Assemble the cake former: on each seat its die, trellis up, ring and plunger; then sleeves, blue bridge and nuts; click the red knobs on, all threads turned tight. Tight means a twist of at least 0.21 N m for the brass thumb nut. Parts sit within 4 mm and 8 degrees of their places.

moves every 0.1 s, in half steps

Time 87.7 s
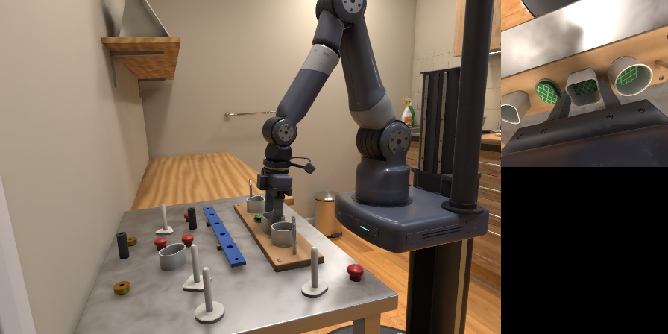C512 R506574440488599497525500403052e554444454

hold
hold
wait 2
R502484502
R500466502
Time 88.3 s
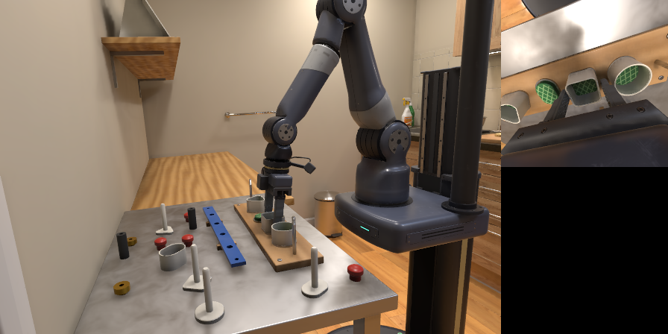C512 R506573440488599497525500403062e555443455

R498442498
R489430494500496500500
R467442483502488498500
R442468470501480496500
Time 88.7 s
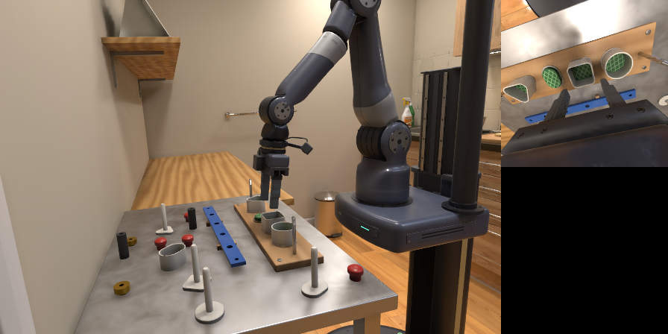C512 R502561438489599497529501404062e563440457

R417496457501470494500
R402516448503464493497
R395524443503462495500
R396524445503462495500
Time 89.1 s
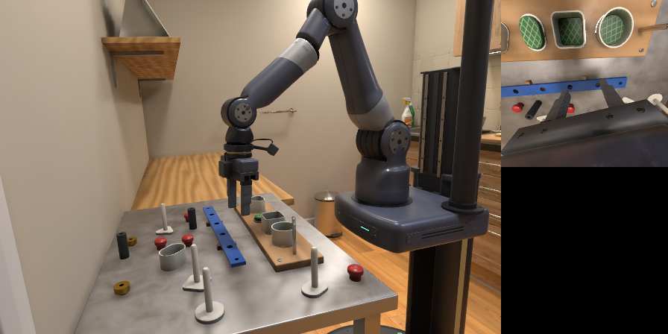C512 R482562427495600497552500415059e545448450

R394524446503462495500
R394524446503464497500
R398524447503464497500
R405520451503466497500
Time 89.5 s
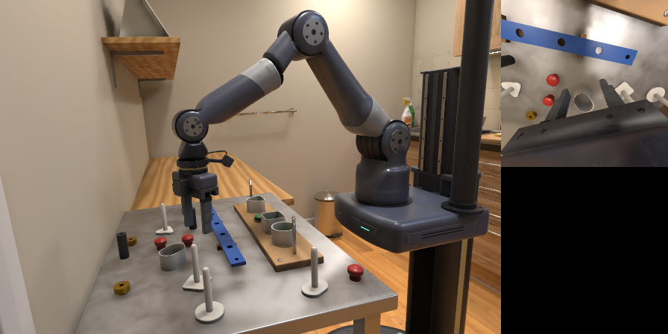C512 R459568416500600499574500432059e526464441

R429514465502474500500
R456508477502484502500
R479502490
hold
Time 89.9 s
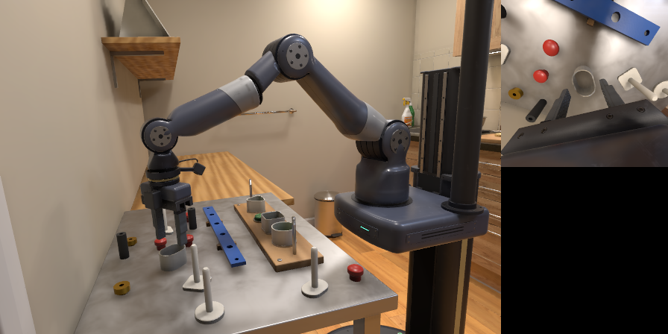C512 R448570410501600501582500443059e518475437

R500498502498500500500
hold
hold
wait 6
R503498503
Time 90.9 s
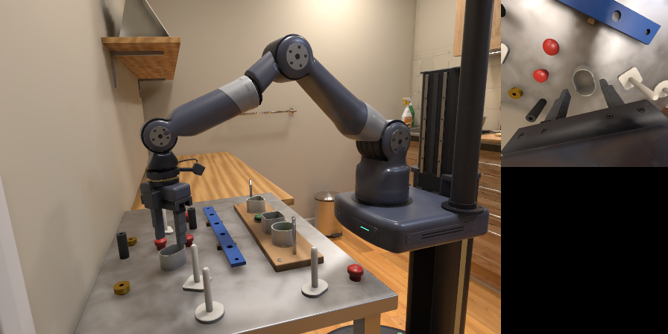C512 R447570410500600500582500443059e518475437

hold
hold
hold
R502510502
R502524502
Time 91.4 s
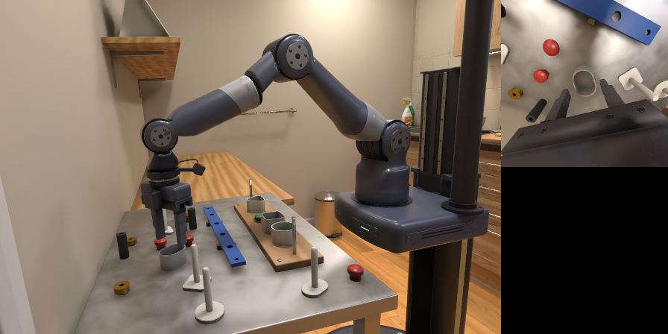C512 R448571410500600500582500443059e518475437

R500536502
R500540502500498500500
R502532502
R502518502
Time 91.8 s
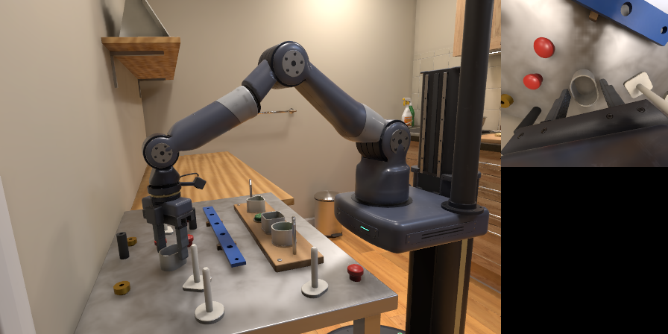C512 R448579410501600500583500444059e516479436

R502506502
hold
hold
R500498502500500502460
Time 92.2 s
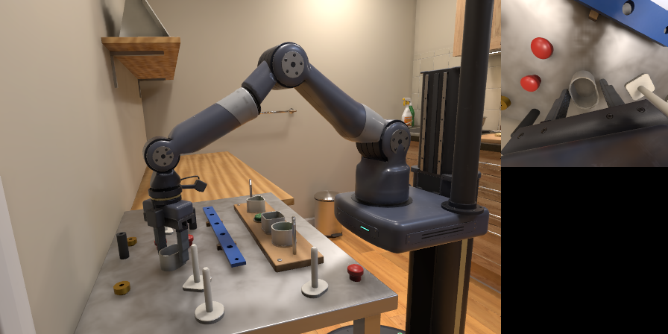C512 R448580410501600500583500444059e516479436

R500498502500500500460
R502498502500500500460
R500498502500500500460
R502498502500500500490
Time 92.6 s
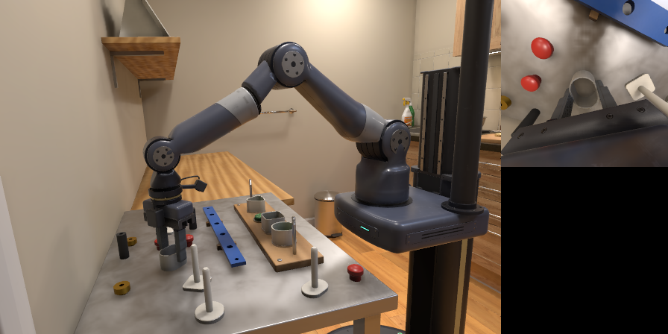C512 R448580410500600501583500444044e516479436

R500500502500500500490
R500498502500500500490
hold
hold
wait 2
